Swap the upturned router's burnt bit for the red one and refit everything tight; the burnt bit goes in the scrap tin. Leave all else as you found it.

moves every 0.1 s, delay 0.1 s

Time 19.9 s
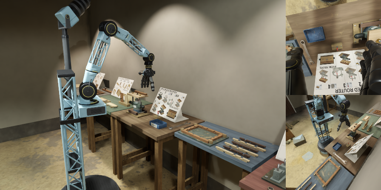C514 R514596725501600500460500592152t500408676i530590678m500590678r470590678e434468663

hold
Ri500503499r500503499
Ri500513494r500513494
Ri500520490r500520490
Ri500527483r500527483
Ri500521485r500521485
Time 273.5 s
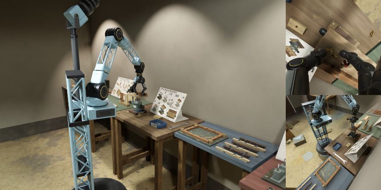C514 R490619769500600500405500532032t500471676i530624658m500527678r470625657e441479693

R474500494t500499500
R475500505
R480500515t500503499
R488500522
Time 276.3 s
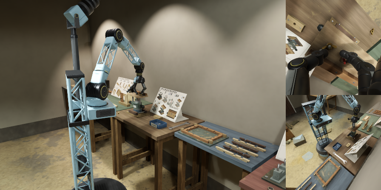C514 R491620773500600500405500531028t500475675i530624658m500527678r470625657e441480696

R486500478t500495501
R477499488t500497501
R473500498
R476500509t500502500
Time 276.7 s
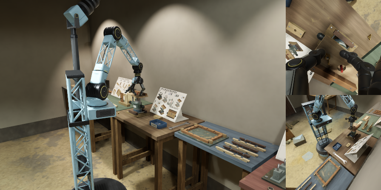C514 R485620766500600500405500532036t500467677i530624658m500527678r470625657e439476691

R482500518t500503499
R490500523t500505499
R500500525
R511500523t500505499
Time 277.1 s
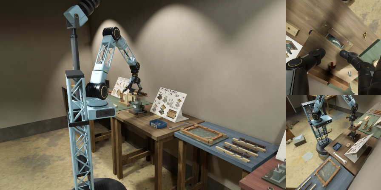C514 R479620772500600500405500532034t500468677i530624658m500527678r470625657e436477693

R520501517t500504499
R525501506e509507508
R526501495
R521500486t500498501
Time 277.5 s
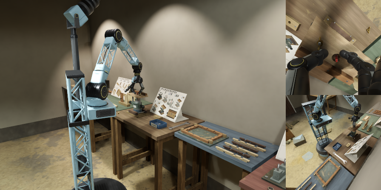C514 R486620778500600500405500532028t500475675i530624658m500527678r470625657e439481698

R514500478t500496501
R504500475t500495501
R492500477t500495501
R484500483t500496501
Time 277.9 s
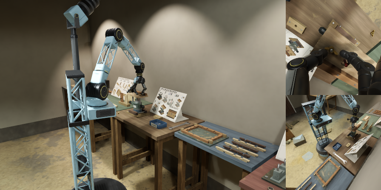C514 R491620770500600500405500532030t500473675i530624658m500527678r470625657e441479695

R480500492t500497501
R481500498
R484500503t500501500
R488500506t500503499
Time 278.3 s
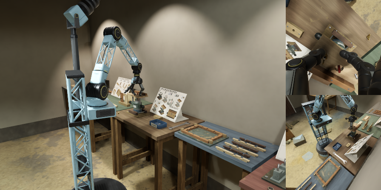C514 R484620767500600500405500532036t500467677i530624658m500527678r470625657e438477691

R490500508t500505499
R493500507
R495500505t500508498
Rt500511497
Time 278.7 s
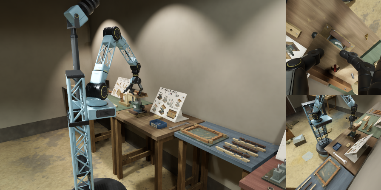C514 R481620769500600500405500532039t500464677i530624658m500527678r470625657e437477692

Rt500513497
Rt500514497
Rt500515497
R497499503t500507498m500499500
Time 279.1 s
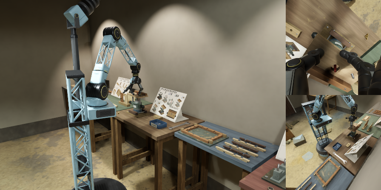C514 R481620769500600500405500532038t500464677i530624658m500527678r470625657e437477692

R498498500i500501499m500496499r500499501
R500496497t500512496i500498502m500487496r500495505
R501488496t500520494i500495505m500477492r500493506
R498481499t500523492i500492507m500474489r500493506
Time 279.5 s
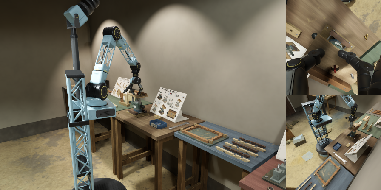C514 R481620768500600500405500532026t500468676i530622659m500518675r470622659e437476691

R484482508500498501500t500517495i500491507m500484494r500492506
R467490516500497501500t500493504i500506494m500520508r500506495e485497501
R452502523500496501500i500508493
R443512526501496502500i500509492
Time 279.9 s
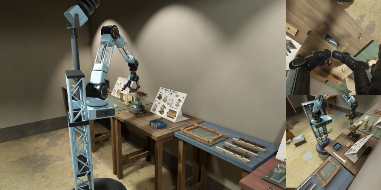C514 R473614772499600500404499529009t500480673i530618662m500512675r470620661e434474689

R441519526501495502500
R444523525501495502500m500502500
R452535522501496502500
R463548517500497502500e495521535
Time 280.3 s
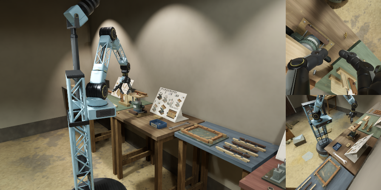C514 R450622782497600501403497523027t500474676i530624657m500524678r470624657e428477695

R473559513500497502500e497526539
R476562511
R478563509501498501500
R480562508
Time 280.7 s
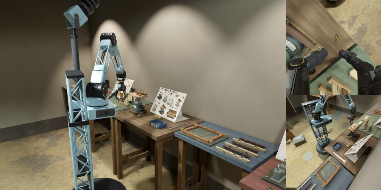C514 R439642787495600500402495520027t500474676i530625657m500524678r470624657e426487711

R484556507502498501500
R489547505
R496533502
R499521500501500500500e500513512
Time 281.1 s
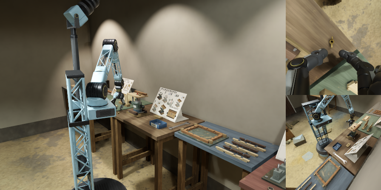C514 R432665790494600500402494518027t500474676i530625657m500524678r470624657e427500725

R501509500
R501503500
hold
hold
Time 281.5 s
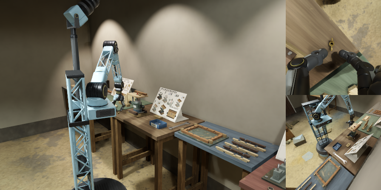C514 R431670790494600501402494518027t500474676i530625657m500524678r470624657e427503728

hold
R501507499t500504500m500497500
R502515499500501500500t500505500m500495500
R501517499t500505500
R501511500t500505500m500495500
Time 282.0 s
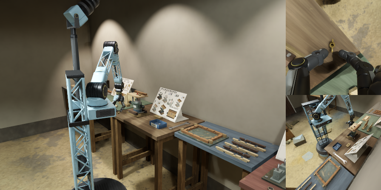C514 R432673790494600501402494518023t500476676i530625657m500522678r470624657e428505729

R500505500t500505500m500495500
Rt500505500m500495500
Rt500505500m500495500
Rt500505500m500495500
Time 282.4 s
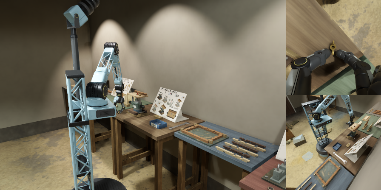C514 R432676790494600501402494519013t500481676i530625657m500517678r470624657e428507731

R500500499t500505500m500495500
Rt500505500m500495500
Rt500505500m500495500
Rt500502499i500500501m500497498
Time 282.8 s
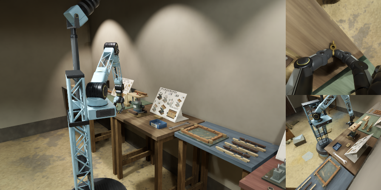C514 R432676790494600501402494519001t500486676i530625657m500511678r470624657e428507731

Rt500505497i500496503m500491495r500498502
Rt500508496i500493506m500486493r500493506
Rt500509496i500493506m500486494r500491508
R500498500i500492506m500486494r500491507
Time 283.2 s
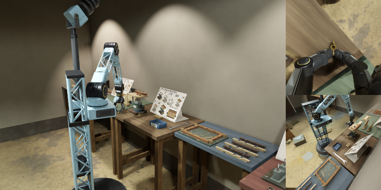C514 R432676790494600501402494518000t500488676i530621660m500510678r470622659e428507731

R500496500i500492506r500491507
R500492500i500492505r500494504
R500488499i500492505r500497502
R501478500i500492505
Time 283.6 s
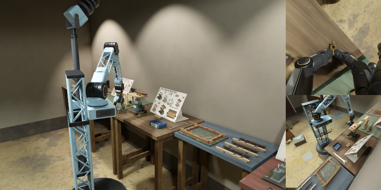C514 R432675790494600501402494518000t500488675i530612667m500510677r470610669e428506730

R504466501i500492505r500497502
R508453502500501500500i500492505e496473476
R512446502i500491504e496471472
R513442504e497471470
